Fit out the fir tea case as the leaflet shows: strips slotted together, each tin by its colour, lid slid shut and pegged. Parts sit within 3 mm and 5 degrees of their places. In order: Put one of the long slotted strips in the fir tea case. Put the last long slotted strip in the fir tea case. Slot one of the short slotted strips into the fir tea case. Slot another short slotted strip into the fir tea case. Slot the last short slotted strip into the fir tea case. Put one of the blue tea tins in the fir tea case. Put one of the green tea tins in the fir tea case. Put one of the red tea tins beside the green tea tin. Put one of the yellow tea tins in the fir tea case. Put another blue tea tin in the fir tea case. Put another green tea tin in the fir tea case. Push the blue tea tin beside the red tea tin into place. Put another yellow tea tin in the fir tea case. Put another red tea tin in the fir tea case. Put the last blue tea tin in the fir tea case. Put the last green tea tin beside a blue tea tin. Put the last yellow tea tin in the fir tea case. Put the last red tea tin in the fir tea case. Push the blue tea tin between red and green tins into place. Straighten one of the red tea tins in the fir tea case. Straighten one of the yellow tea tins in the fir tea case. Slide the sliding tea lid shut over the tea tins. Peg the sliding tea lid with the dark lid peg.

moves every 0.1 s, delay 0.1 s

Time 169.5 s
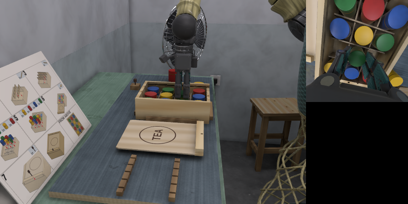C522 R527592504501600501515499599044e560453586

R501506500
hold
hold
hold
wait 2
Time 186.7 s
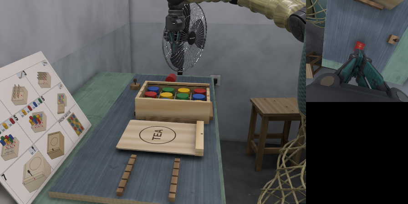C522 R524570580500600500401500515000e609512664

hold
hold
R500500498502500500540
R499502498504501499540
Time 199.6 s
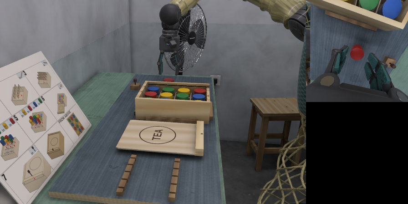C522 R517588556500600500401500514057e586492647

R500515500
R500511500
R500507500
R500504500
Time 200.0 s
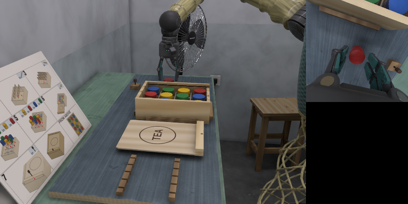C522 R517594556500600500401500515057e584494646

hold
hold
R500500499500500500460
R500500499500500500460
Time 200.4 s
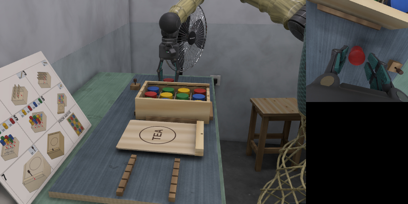C522 R517595556500600500401500515057e584494646

R501499499500500500460
R500500499500500500490
R500500500500500500490
R500499500500500500490
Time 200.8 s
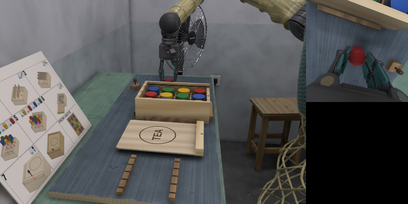C522 R517595556500600500401500514044e584494646

hold
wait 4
R501494499
R501487499
R501476499e507496503
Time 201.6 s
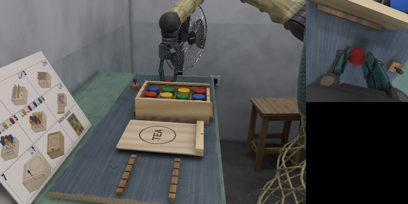C522 R517594556500600500401500515044e584494646

R501466499e509493503
R501460497e509490502
R501459493e506487498
R502465480e496481489
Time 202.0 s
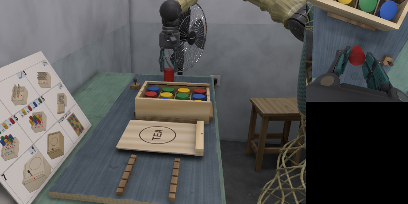C522 R517581556500600500401500515044e588491648

R504473465e486475480
R505483454e478472472
R506492449e474474467
R507498448e473477466
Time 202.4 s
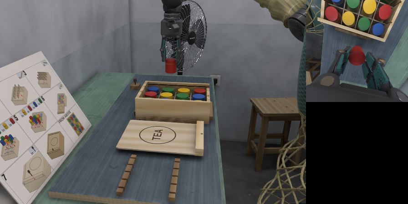C522 R519569543500600500401500515044e583481639

R507501449e473480464
R506500449e473481462
R506500447e473483460
R506500447e475484459
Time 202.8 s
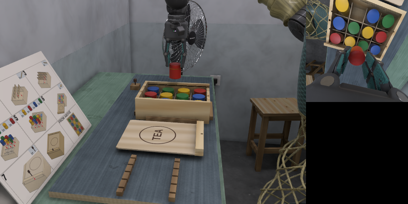C522 R522569521500600501401500515044e571471622

R506501449e477486458
R506502452e478489460
R506504456e480492462
R504506467
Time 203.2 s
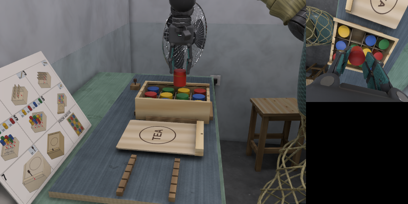C522 R525569499501600501401500515044e560465603

R502507479
R501507490
R500505497
R500502499499500500500
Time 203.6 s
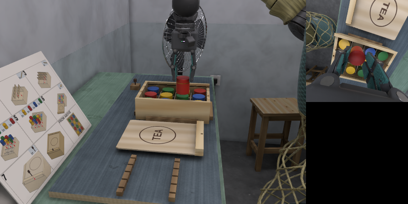C522 R526572489501600500401501515044e556463593

hold
hold
hold
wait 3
R500504500
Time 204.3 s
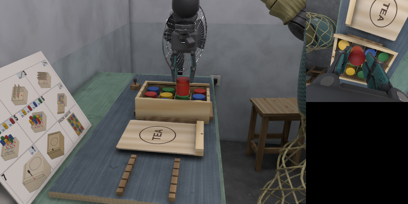C522 R526572489501600499401501515044e555463593

R499510500
R498515500e493507497
R499519500e492509497
R500523500e491510495
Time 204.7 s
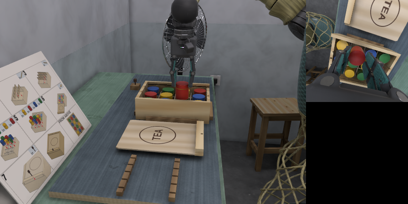C522 R525577489501600500401501515044e554465593

R500526499e490510494
R500525499e490510493
R500522499e492509494
R501516500e495506496
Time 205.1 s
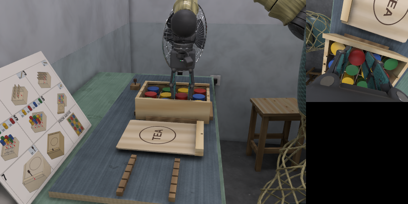C522 R525588488501600500401501515044e550469590

R501511500e496504497
R500507500e497503498
R500505500e498502499
R500502500e499502500
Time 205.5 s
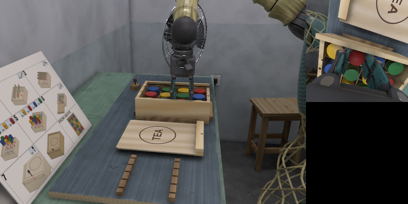C522 R525593489501600499401501515044e548471588

hold
hold
R500501500500500500510
R500501500500500500506
hold
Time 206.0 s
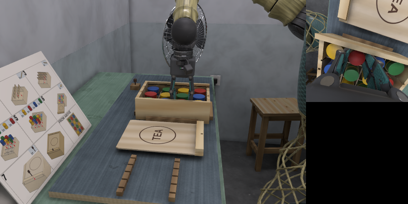C522 R525593489500600499401501515050e547472588

hold
hold
hold
R500493499
R500486500500500500507
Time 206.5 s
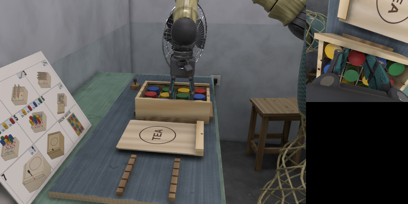C522 R525593489501600499401501515050e547472588

R496482501
R490482502
R479486504e502502506
R471491505e499507505
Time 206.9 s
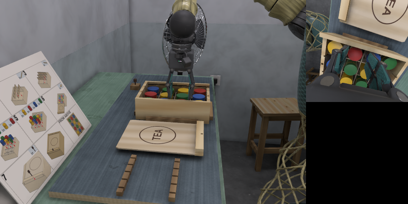C522 R523587489500600499401501515057e550469590

R472494506e498506503
R478496505e498504502
R486497502
R493498501
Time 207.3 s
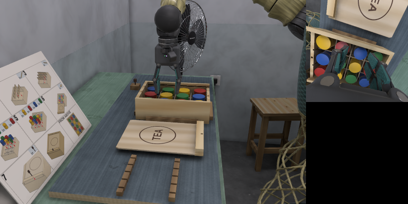C522 R512584491501600499401501514057e549472592

R497499501
hold
hold
hold
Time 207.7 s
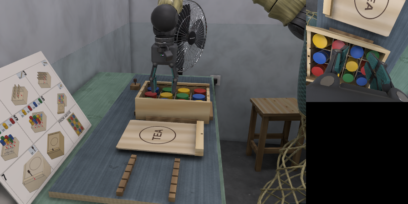C522 R510583492501600499401501515057e549472592

hold
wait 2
R501498500500500500460
R501498501500500500460
R501506501500500500460
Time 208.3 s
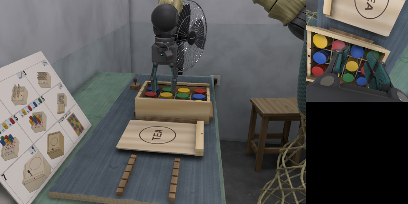C522 R510583492500600499401501515043e549472592

R500515501500500500469
R500518500
R500516499e495508498
R501511499e496507499
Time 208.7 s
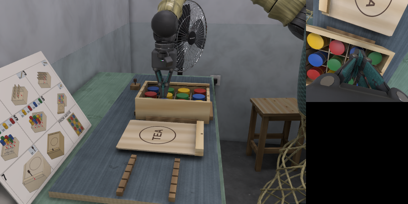C522 R510589492501600499401501514000e548473591

R500508500e497504499
R500506500e498502499
R500505499e498502499
Re499501500
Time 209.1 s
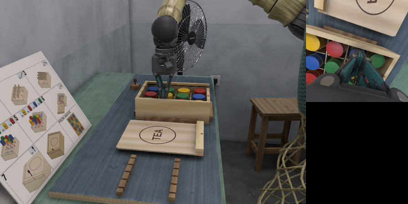C522 R510592492501600499401501515000e546475591

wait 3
R501501500
hold
R502501499
R503501499
R503501499
hold
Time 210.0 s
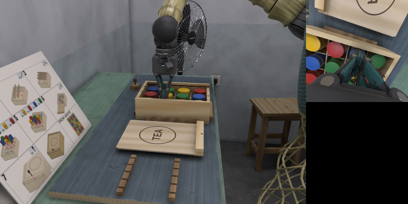C522 R511592492500600499401500515000e546475591

hold
R501498500
R501494500
R500488500
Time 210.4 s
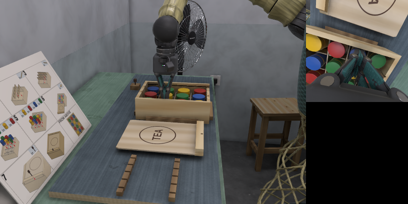C522 R511592492501600499401501515000e547475591

R501483501
R508481505e510492511
R518482512e514493518
R529489520e519493525
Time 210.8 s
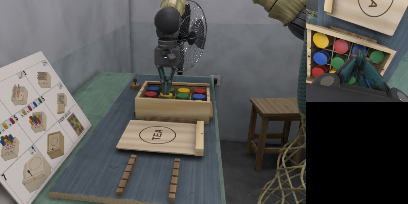C522 R513585494500600499401500515000e550472593

R537496526e521495530
R541500528e523497532
R541501529e524499533
R541502528e524501532
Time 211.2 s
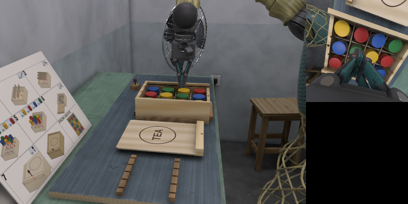C522 R529583505500600499401500515000e559470606

R538503526e521502529
R527509519e512505519
R516515511e503507509
R506517504e496506500
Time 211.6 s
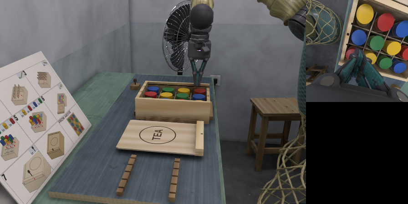C522 R543585515500600499401500514000e567471618

R502515501e494505497
R501511500e494504496
R501508499e496503497
R500505499e497502498
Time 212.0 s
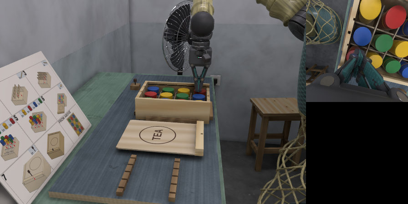C522 R544591516501600499401501515000e565473618

R500504500e498502499
Re498501499
hold
hold
